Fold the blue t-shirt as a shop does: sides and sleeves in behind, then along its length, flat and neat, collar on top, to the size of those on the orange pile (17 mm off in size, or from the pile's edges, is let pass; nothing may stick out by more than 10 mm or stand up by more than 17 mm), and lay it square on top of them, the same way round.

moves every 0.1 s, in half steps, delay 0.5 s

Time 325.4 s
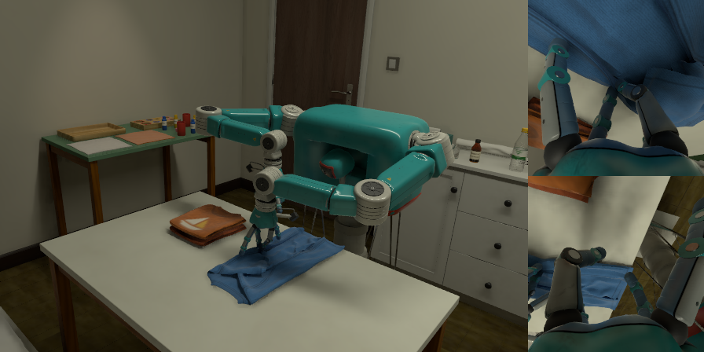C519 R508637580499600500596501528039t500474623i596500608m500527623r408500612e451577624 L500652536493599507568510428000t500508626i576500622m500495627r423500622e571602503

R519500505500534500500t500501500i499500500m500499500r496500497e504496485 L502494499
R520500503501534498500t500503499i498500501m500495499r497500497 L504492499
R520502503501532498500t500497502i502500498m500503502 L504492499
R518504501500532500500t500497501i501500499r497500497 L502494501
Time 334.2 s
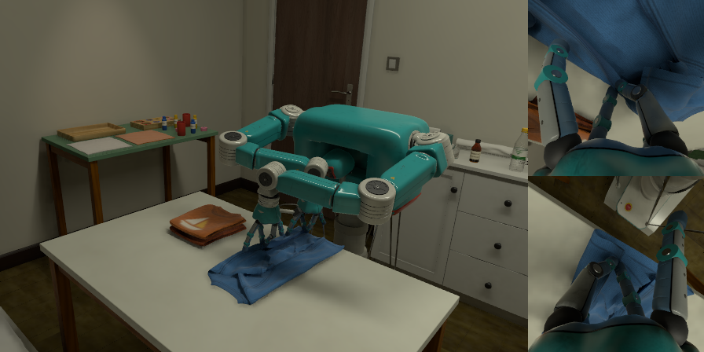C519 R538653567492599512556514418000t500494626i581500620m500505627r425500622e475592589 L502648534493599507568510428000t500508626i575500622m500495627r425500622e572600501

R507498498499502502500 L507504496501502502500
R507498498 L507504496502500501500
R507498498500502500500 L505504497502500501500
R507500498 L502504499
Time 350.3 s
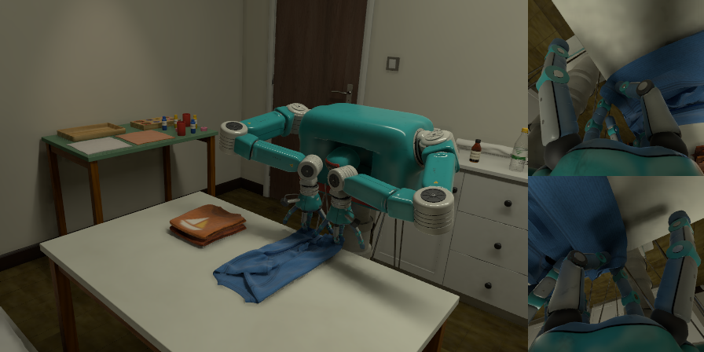C519 R540653570502600505541495591000t500482622i580500620m500494621r420500620e474586600 L561653547503600504458505409001t500508621i576500622m500493621r420500621e605600489

R507464510r502500501 L506466510498500499500
R506466510r502500501 L506464510498500499500
R506466508498500499500 L506464510
R506464508498500501500 L506464508498500501500
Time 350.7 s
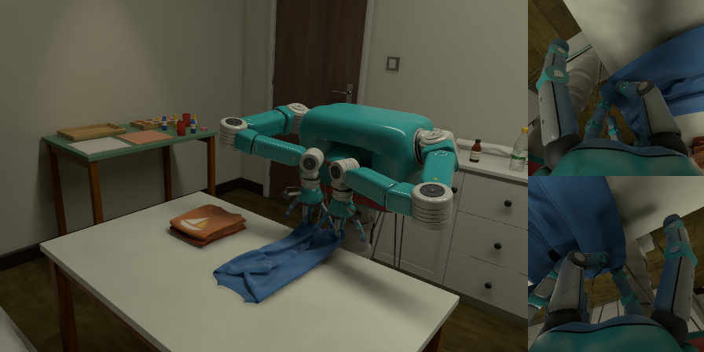C519 R540647571501600503542497591000t500482622i576500622m500494621r421500621e474583600 L562648548501600502458503409001t500508621i576500622m500493621r420500621e604597488

R506464508 L506464508
R504466507 L504464507
R503466505 L502466507
R503466505 L503466505
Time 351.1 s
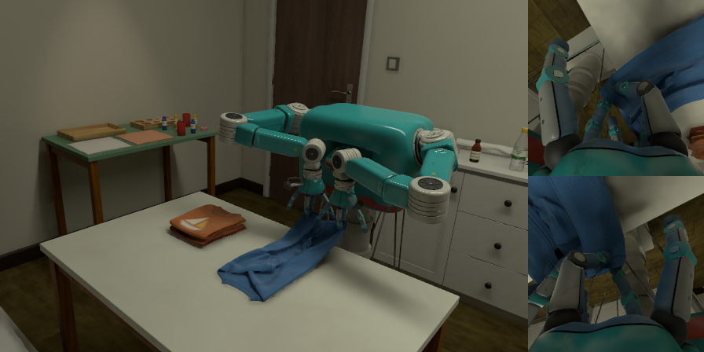C519 R542640573501600502542498591000t500482622i575500622m500494621r423500621e474578600 L563641550501600501458501409001t500508621i576500622m500493621r420500621e601593489

R503466505 L505466505
R503466505 L503466505
R503464505 L501466504
R503466505 L503466505
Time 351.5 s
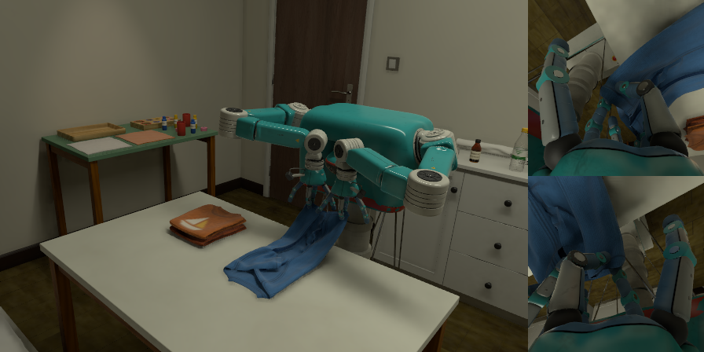C519 R542633574500600501542499591000t500482622i575500622m500494621r424500622e474574600 L563633552500600500458500409001t500508621i576500622m500493621r420500621e599589489

R503466503 L503464505
R503466505 L503466505
R501464502 L501466502
R501464502 L501464502e499460504
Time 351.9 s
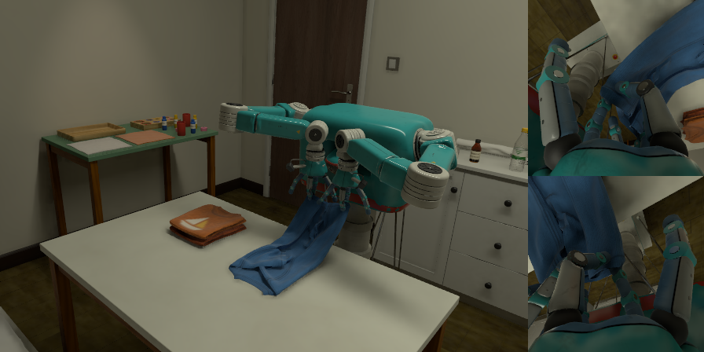C519 R543626575500600501542499591000t500482622i575500622m500494621r424500622e474569600 L564626553500600500458500409001t500508621i576500622m500493621r420500621e597584489

R501474502 L501472502e501462502
R501486502 L501486502e502482501
hold
hold
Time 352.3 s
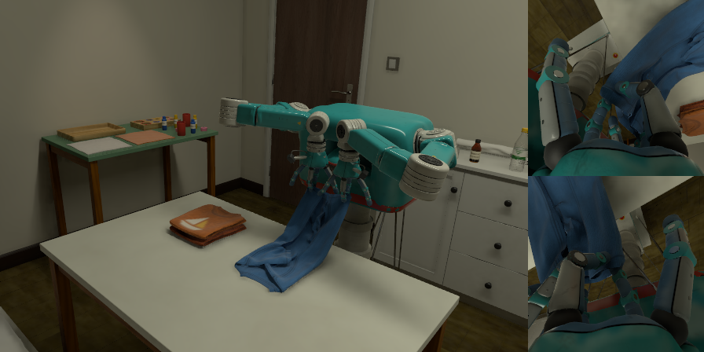C519 R543619576500600501542499591000t500482622i575500622m500494621r424500622e474565601 L564619553500600500458500409001t500508621i576500622m500493621r420500621e596579490

hold
hold
hold
hold
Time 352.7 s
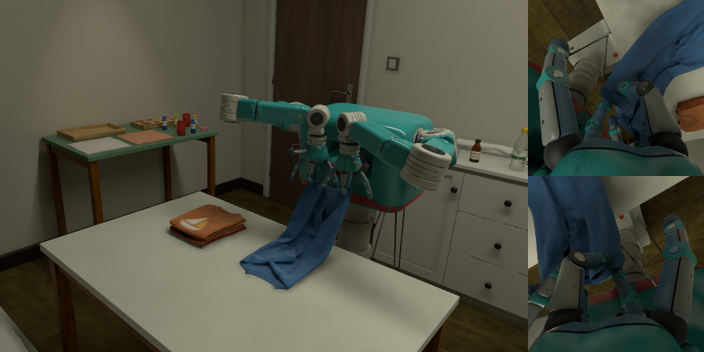C519 R543614576500600501542499591000t500482622i575500622m500494621r424500622e475562602 L564615554501600500458500409001t500508621i576500622m500493621r420500621e597573490

hold
hold
hold
hold
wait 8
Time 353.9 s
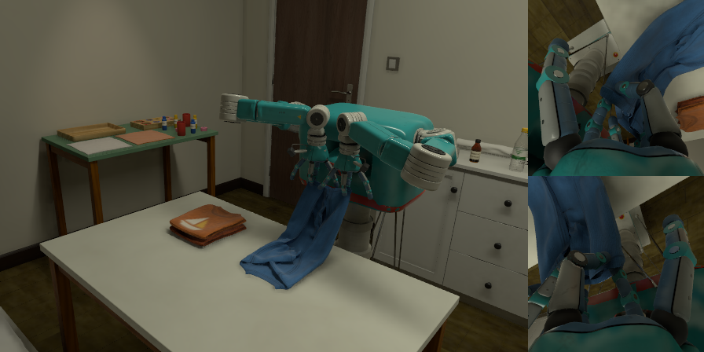C519 R543614576500600501542499591000t500482622i575500622m500494621r424500622e475562602 L564615554501600500458500409001t500508621i576500622m500493621r420500620e597573490

hold
hold
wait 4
R491496489498500499500 L489494489
R480494476 L480492476
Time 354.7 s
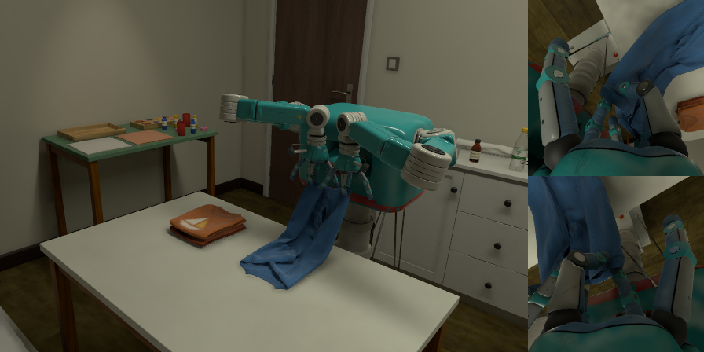C519 R543614576500600501542499591000t500482622i575500622m500494621r424500622e475562602 L564615554501600500458500409001t500508621i576500622m500493621r420500620e597573490

R475492470 L476494468
R475494470499500502500 L476494468499498502500
R475494470 L475494470
R475496470 L475496470
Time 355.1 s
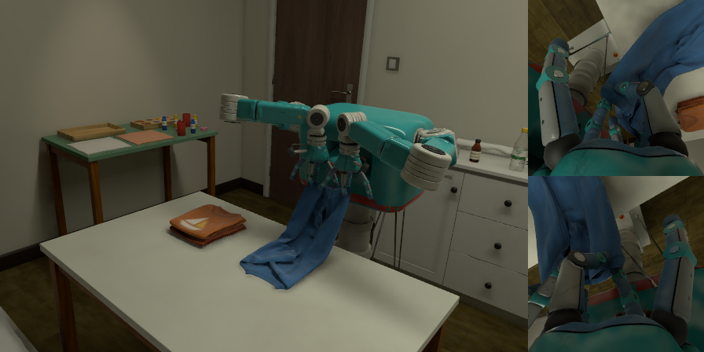C519 R543614576500600501542499591000t500482622i575500622m500494621r424500622e475562602 L564615554501600500458500409001t500508621i576500622m500493621r420500620e597573490

R474496468 L476496468
R474498468 L474498468e512488495
R472498467 L472498465502500501500e514480496
R472500467502500501500 L472500465502500499500e512490495
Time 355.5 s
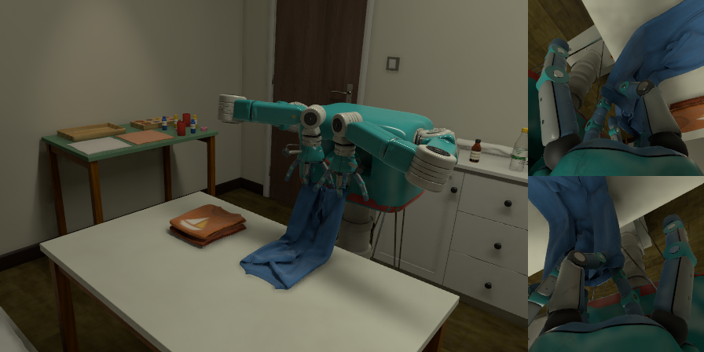C519 R538613570500600500542500591000t500482622i575500622m500494621r424500622e473562603 L559614547500600500458500409001t500508621i576500622m500493621r419500620e599573488

R470502465504500499500 L472502465504500499500
R472504465 L472502465504500499500
R472504467502500499500 L472504465502500499500
R471504469502500499500 L474504468502500499500
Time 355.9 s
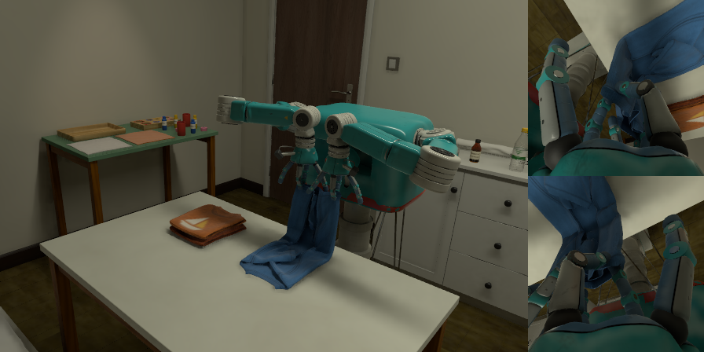C519 R532613563500600500542500591000t500482622i575500622m500494621r424500622e472564604 L553614540500600500458500409001t500508621i576500622m500493621r419500620e601572487

R472506467504500499500 L474508468504500499500
R474510468 L474510468504500499500
R475512470502500499500 L475512470502500499500
R475512472502500499500 L476512473502500499500
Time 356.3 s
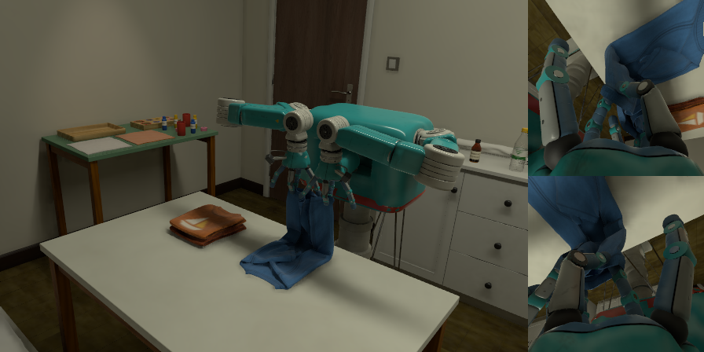C519 R525614555501600503542497591000t500482622i575500622m500493621r424500622e472566604 L546615532501600504458504409001t500508621i576500622m500493621r419500620e603572487

R476514473504500499500e510506488 L476514473502500499500
R478516473e509508490 L478516473504500499500
R478518475502500499500e510508488 L480520476504500499500
R479522478502500499500e510512488 L482522476502500499500
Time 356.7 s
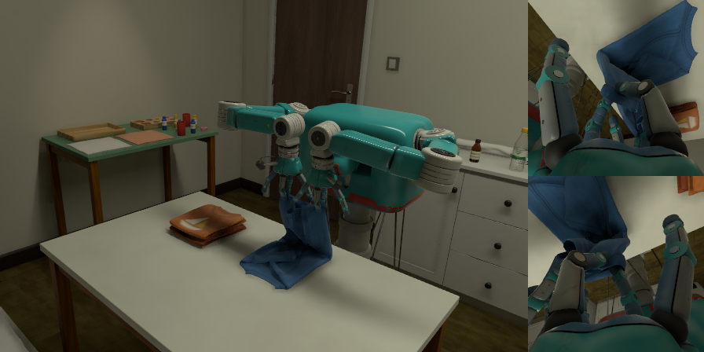C519 R520616549503600506542494591000t500482622i575500622m500493621r424500622e473568602 L541616526502600506458507409001t500508621i576500622m500493621r419500620e602574487

R481524478502500499500 L481524478502500499500
R483526479502500499500 L483526481504500499500
R483524481504500499500 L484526481504500499500
R484524483 L486524482502500499500
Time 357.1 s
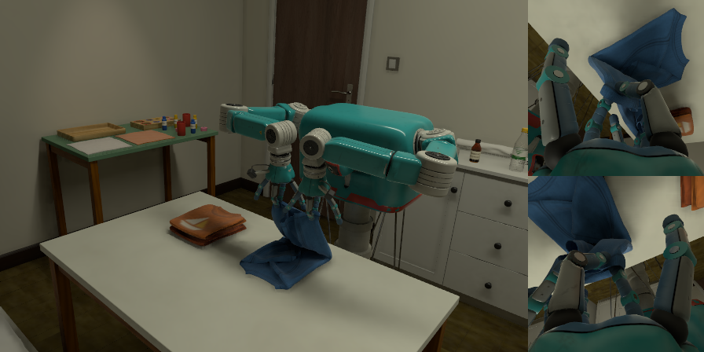C519 R514620541504600509542490590000t500482622i575500622m500493621r424500622e475570600 L535620518504599509458510410001t500508621i576500622m500493621r419500620e600576488

R486524484502500499500 L486524484502500499500
R486522484502500499500 L487522486502500499500
R487522486502500501500 L489522487502500499500
R489522487502500501500 L489522487502500499500
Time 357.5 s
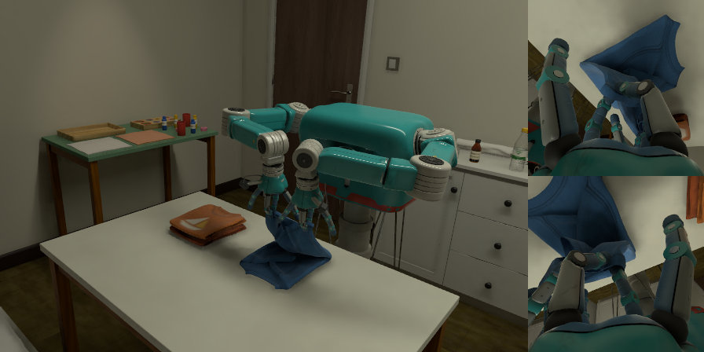C519 R510625537506599511541487590000t500482622i575500622m500493621r424500622e477573597 L531626514505599512458513410001t500508621i576500622m500493621r419500620e598580489

R491520489502500499500 L489520489502500499500
R489520489502500499500 L489520489502500499500
R491520489502500499500 L491520489
R492518492502500501500 L494520492502500501500
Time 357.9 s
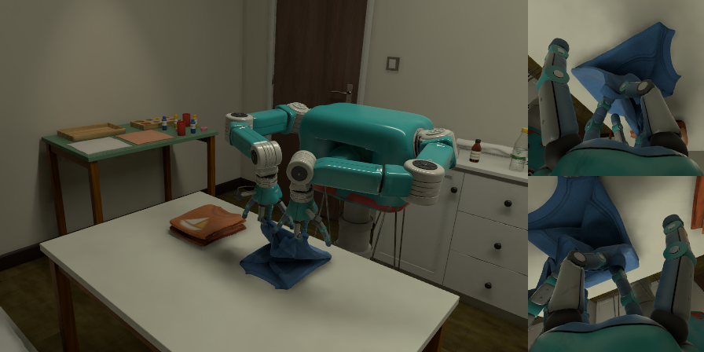C519 R506632532507599515541484590000t500482622i575500622m500493621r424500622e480577594 L527632509507599515459517411001t500508621i576500622m500493621r419500620e595583490

R497510497502500501500 L497510495502500501500
hold
hold
hold
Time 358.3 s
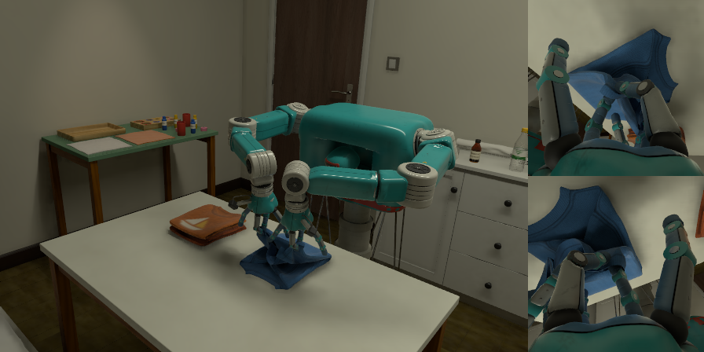C519 R503637529508598517541481589000t500482622i575500622m500494621r424500622e483580592 L524638506508598517459519411001t500508621i576500622m500493621r419500620e592586492

hold
R497504497 L497506497
R492512492502500499500 L494514492502500499500
R491516489 L494518492
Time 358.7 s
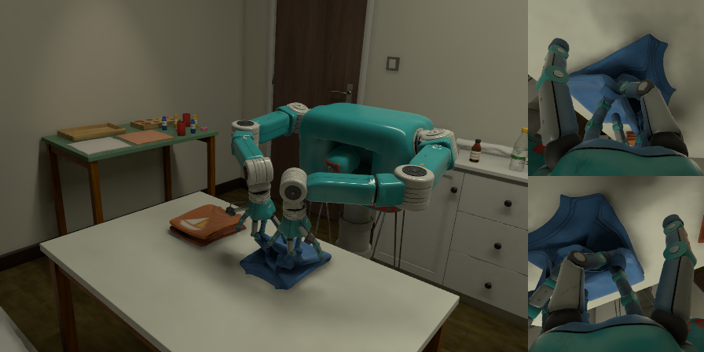C519 R502640528509598518541480589000t500482622i575500622m500494621r424500622e485582590 L523641505508598519459520411001t500508621i576500622m500493621r419500620e591587493

R492516492502500499500 L494518492502500499500
R493516494 L495516495502500499500
R495514495502500501500 L495516496502500499500
R495514495504500501500 L495516495
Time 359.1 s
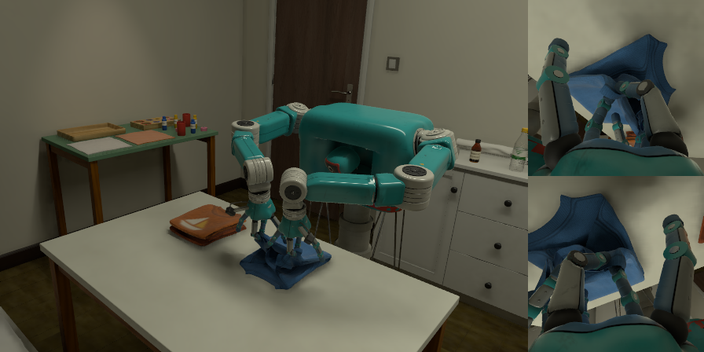C519 R502641528508598518541480589000t500482622i575500622m500494621r424500622e485582590 L523641505508598518459520411001t500508621i576500622m500493621r419500620e591587493

R495514496 L497514495502500501500
R497514497 L497514497
R497512497501500498500 L497514497
R497512497 L499512498501500498500
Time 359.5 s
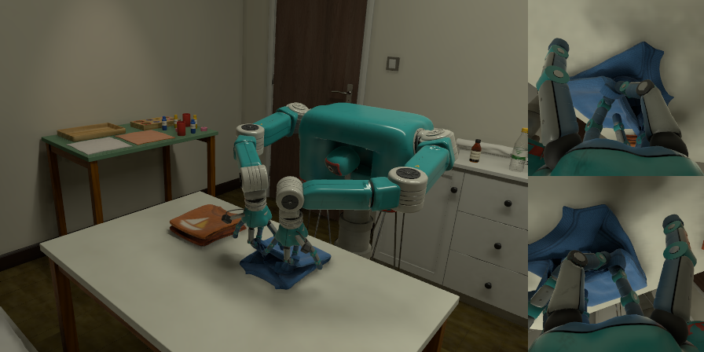C519 R500645526510597520541477588000t500482622i575500622m500493621r424500622e489585587 L521646503510597521459523412001t500508621i576500622m500493621r418500620e589590495

R499512498502500501500 L499512498
R499512498 L498512499
R499510498 L501512498502500501500
R500506500
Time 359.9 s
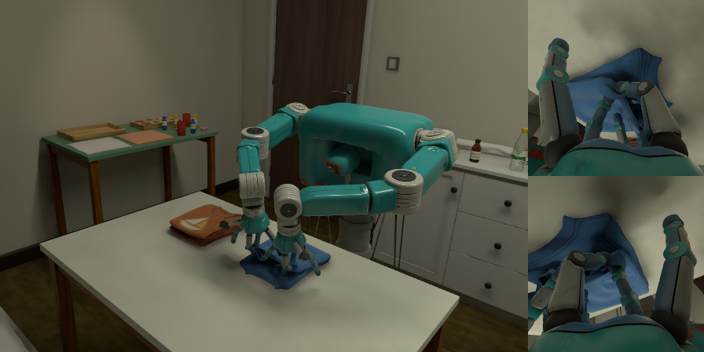C519 R499648525510597522541476588000t500482622i575500622m500493621r424500622e493587585 L520649502510597522459525412001t500508621i576500622m500493621r418500620e587592497

L500500500
hold
hold
R501498498498500501500m500481485 L500496500496500501500r496500498
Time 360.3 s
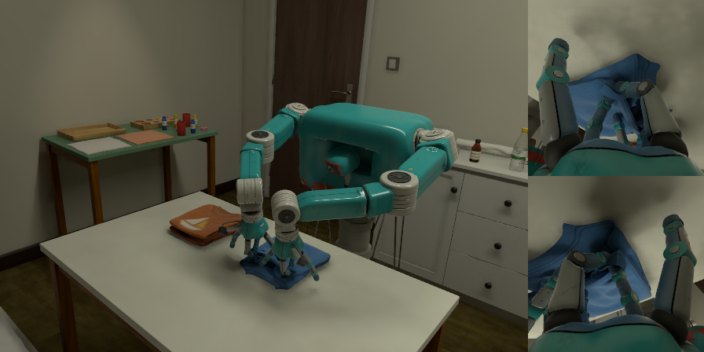C519 R498652524511597523541474588000t500482622i575500622m500493621r424500622e498589583 L519653501511597523459525412001t500508621i576500622m500493621r418500620e585593498

R499498496493500502500t500511495i505500497m500491492r495500498 L499496498491500504500t500500499i505500497m500503498r494500496
R499498496491500502500t500504499i513500493m500510500r488500493 L499496496491500504500t500507501i512500493m500494501
R497498495491500502500t500499501i516500491m500524502r485500490 L500498494491500504500t500511502i519500487m500488502r492500493
R496498493493500504500m500526502r488500492 L496498491491500504500t500511502i516500489m500486502
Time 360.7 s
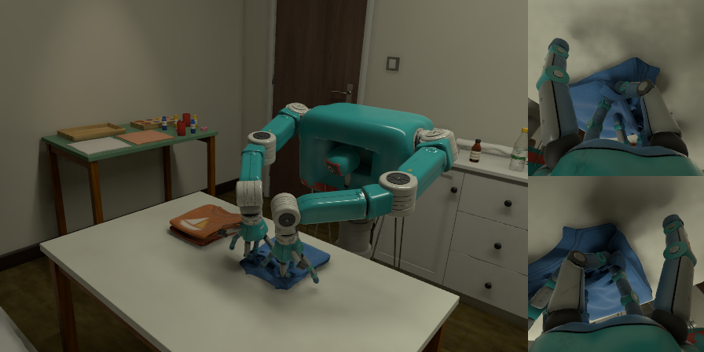C519 R498653524511597523541474588000t500482622i575500622m500493621r424500622e499590583 L519654501511596524460526412001t500508621i576500622m500493621r418500619e585594499

R494498490493500504500t500496502i509500493m500522502r490500492 L494498490493500504500t500507501i511500492m500490502r494500495
R494500490491500504500t500498501i506500495m500511501 L494498490493500504500m500495501r493500495
R494500490491500504500i505500496r495500496 L494500490491500504500r496500497
R493500488491500504500m500500501r497500498 L493498490491500504500r497500498
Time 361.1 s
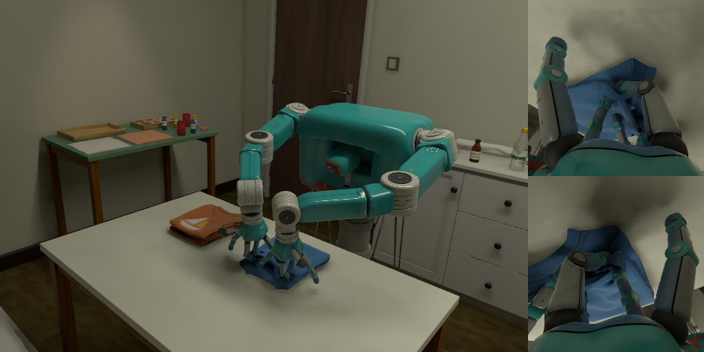C519 R498654522509598519541478589000t500483622i580500620m500496621r420500620e496590584 L519654500509598519459521411003t500509621i580500620m500493621r414500617e586593498

R493498488493500504500 L493498490493500504500
R491498487493500504500m500499500 L494498490493500504500
R494496486491500504500 L494498492491500504500
R493496488491500504500 L496496493491500504500
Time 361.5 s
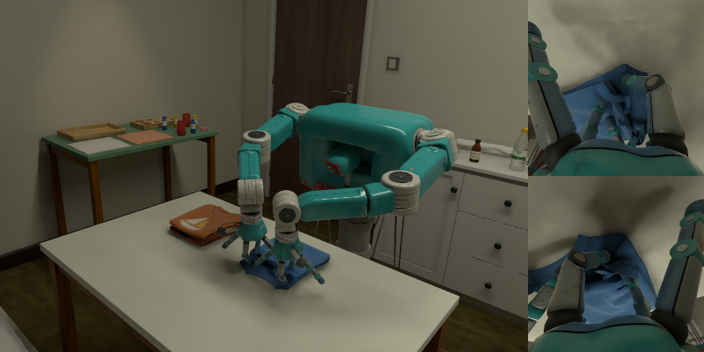C519 R496654520507599513542485590026t500480623i593500611m500520623r407500611e494590585 L518655497506599513458514410026t500520623i596500609m500481623r406500611e586593498

R493496490493500504500 L495494495493500504500
R493496488493500504500 L495494495493500504500
R493494488 L497494495495500503500
R495488495498500501500 L501488498
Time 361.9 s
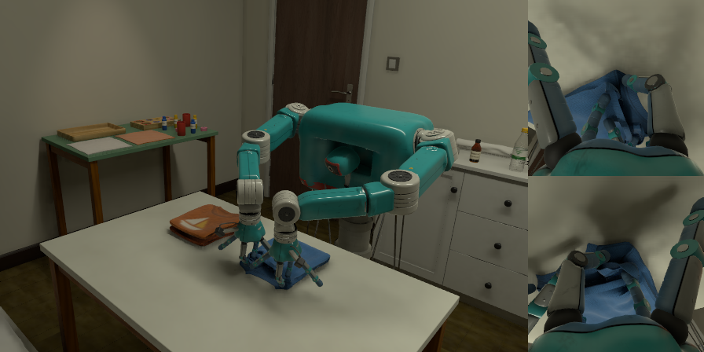C519 R494655517504600508542492590026t500480623i596500609m500520624r403500608e494590585 L516655495503600507458508409027t500520623i596500608m500480623r404500608e586592498

R502482501 L502482499
R501476504 L504476501
R500472506e483480508 L506472502
R500468506e483476508 L506468502
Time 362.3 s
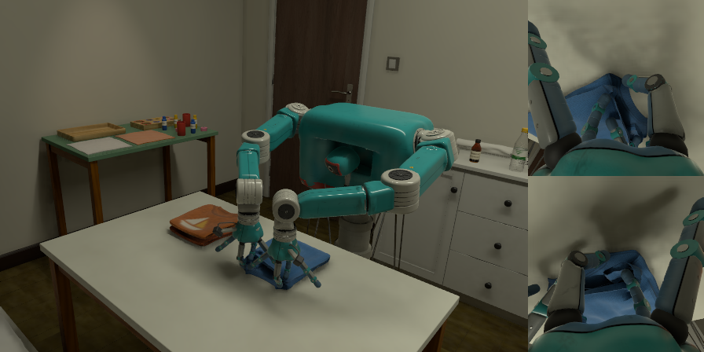C519 R493655514501600502542497591026t500480623i596500609m500519623r404500609e494590585 L515655493501600501458502409027t500520623i596500608m500480623r404500608e586591497

R502468507 L506468502
R502468507 L506468502
R500470506 L505470504
R498474506 L503474503
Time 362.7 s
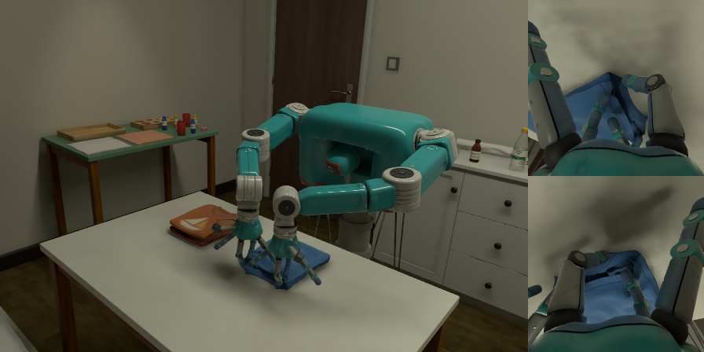C519 R492651513500600500542499591026t500480623i596500609m500519623r404500609e493588585 L514652492500600500458500409027t500520623i596500608m500480623r404500608e587590497

R501480504 L502480501
L502488501
R501494502
hold
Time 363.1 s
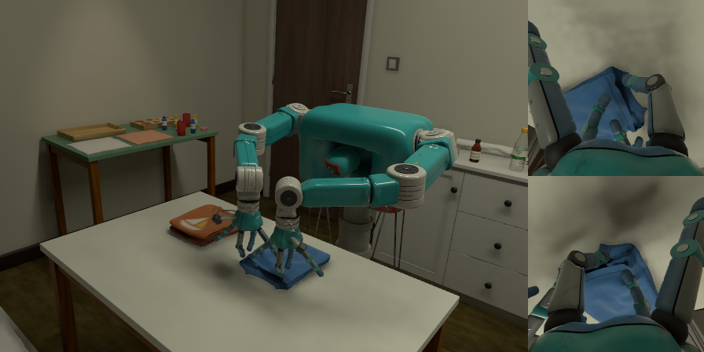C519 R492645514500600500542500591026t500480623i596500609m500519623r404500609e490583587 L516645492500600500458500409027t500520623i596500608m500480623r404500608e588587495

hold
hold
hold
hold
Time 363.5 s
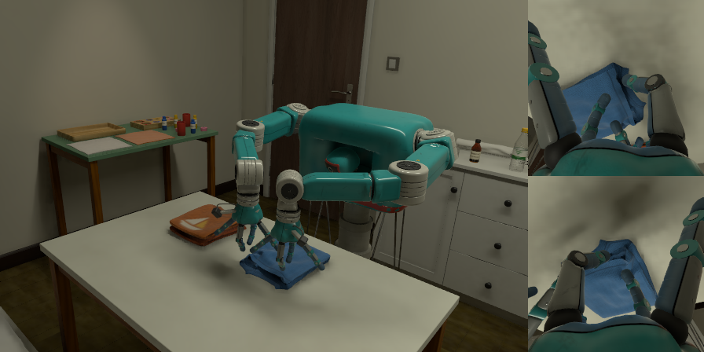C519 R492641515500600500542500591026t500480623i596500609m500519623r404500609e489581587 L516642492500600500458500409027t500520623i596500608m500480623r404500608e589585494

L504496501
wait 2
L501498502
hold
R513498514 L510498515
R533498538 L529496539
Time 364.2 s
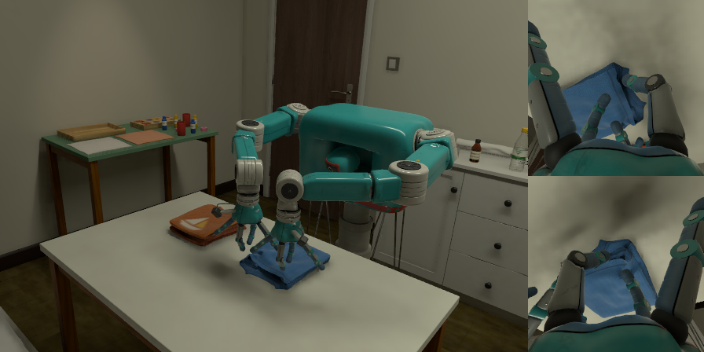C519 R492641515500600500542499591026t500480623i596500609m500519623r404500609e488581588 L516642492500600500458500409027t500520623i596500608m500480623r404500608e589585494

R545498554 L541496555
R548498559 L542496557
R545498554501500498500e467492530 L541498553
R542498549 L538498550
R541496547 L537496548
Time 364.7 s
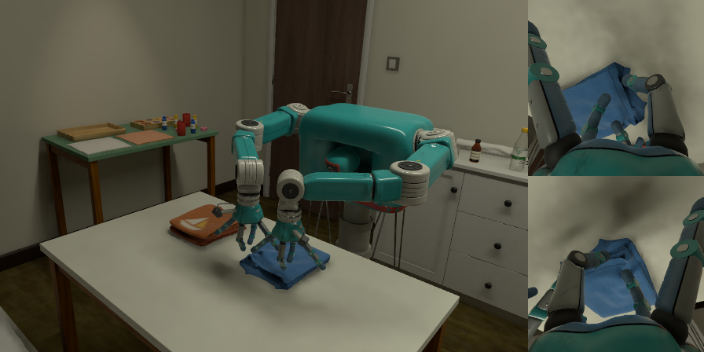C519 R492641515500600500542500591026t500480623i596500609m500519623r404500609e487581588 L517642493500600500458500409027t500520623i596500608m500480623r404500608e590585494

R538498544 L534496543
R533498538 L529498539500500500500
R530498535 L525498536
R527498530 L524498532
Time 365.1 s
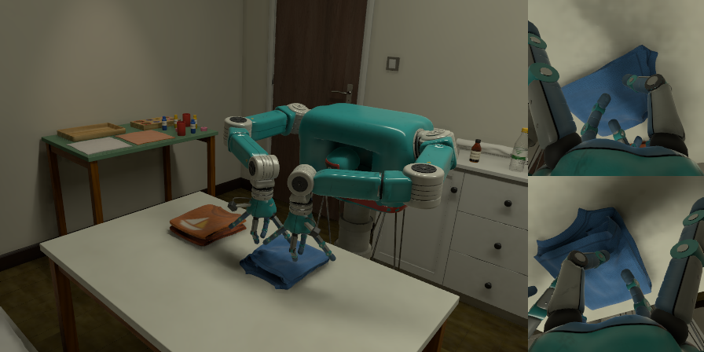C519 R502641528500600500542500591026t500480623i596500609m500519623r404500609e477580596 L526642505500600500458500409027t500520623i596500608m500480623r404500608e597585489

R524498527 L522498527
R519498522 L519498522
R516500517 L516502519
R514508516 L514508516
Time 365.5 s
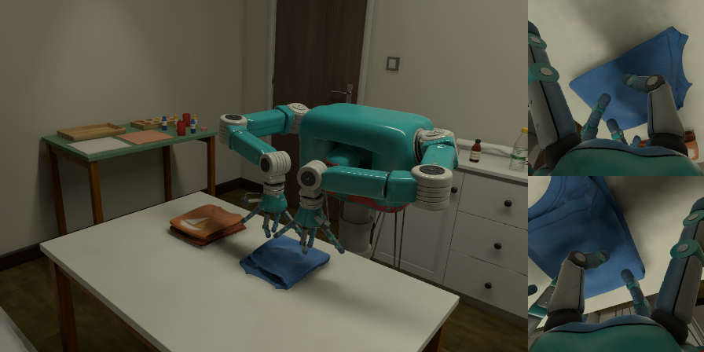C519 R510641537500600500542500591026t500480623i596500609m500519623r404500609e474579600 L533642515500600500458499409027t500520623i596500608m500480623r404500608e601585488

R514516516 L513514514
R513522514e500508500 L511520513
R511528511e500508500 L509528513
R508530508e499518502 L507532510
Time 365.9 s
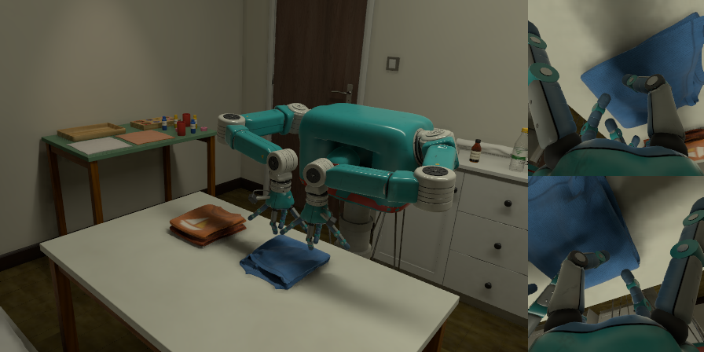C519 R515641543500600500542500591026t500480623i596500609m500519623r404500609e472580602 L538642521500600500458499409027t500520623i596500608m500480623r404500608e602585487

R507534506e502524501 L507534506
R505526504e502514499 L505526504
R503510503e499510502
Re500504500
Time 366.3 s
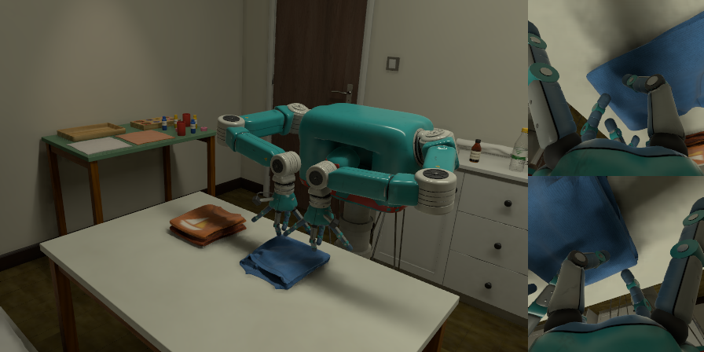C519 R517645546500600500542500591026t500480623i596500609m500519623r404500609e472581602 L540645524500600500458500409027t500520623i596500608m500480623r404500608e603587487

L499498502
R500498500
hold
R499500502 L501498502
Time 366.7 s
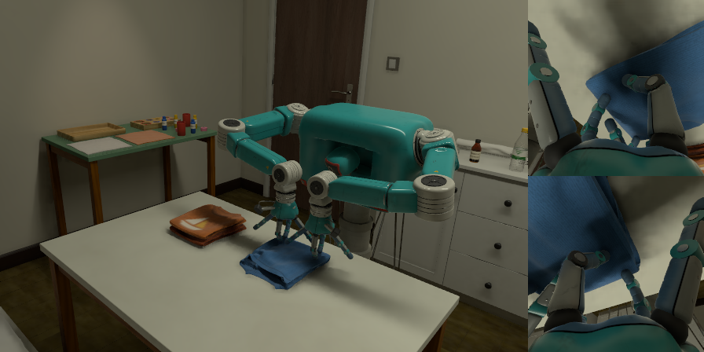C519 R519652547500600500542500591026t500480623i596500609m500519623r404500609e472585602 L542653525500600500458500409027t500520623i596500608m500480623r404500608e603592487

R501504502 L502502501
R501506502 L502506501
R502506501 L502508501
R500506500 L501508502
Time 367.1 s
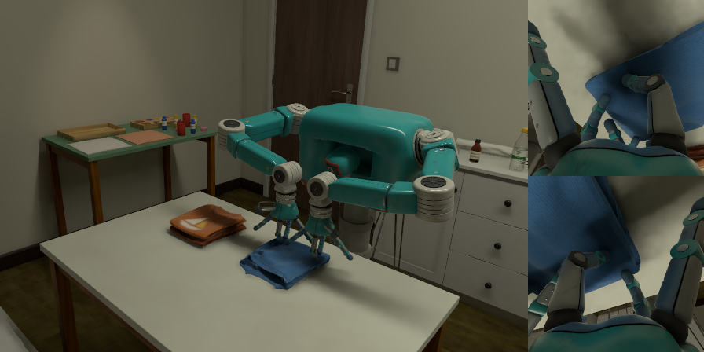C519 R519652547499600500542500591026t500480623i596500609m500519623r404500609e472585602 L542653525500600500458500409027t500520623i596500608m500480623r404500608e603592487

R500506500m500501500 L501506502
R501506502 L500506500
R501506502 L500506500
R501506502 L502506501
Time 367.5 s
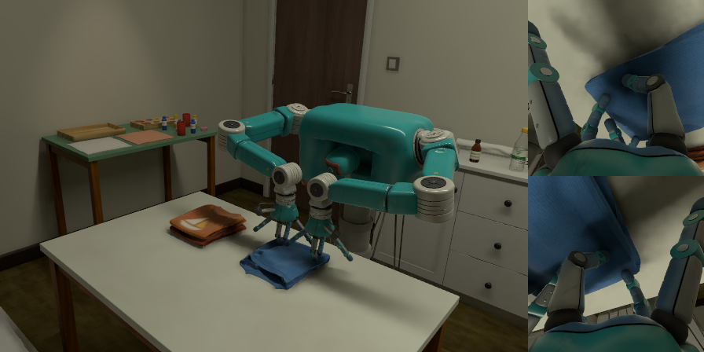C519 R519654547500600500542500591026t500480623i596500609m500519623r404500609e472586602 L542654525500600500458500409027t500520623i596500608m500480623r404500608e603592487

R499506502m500502501 L502506501
Lt500500501
R499506502 L500506500
Rm500503502
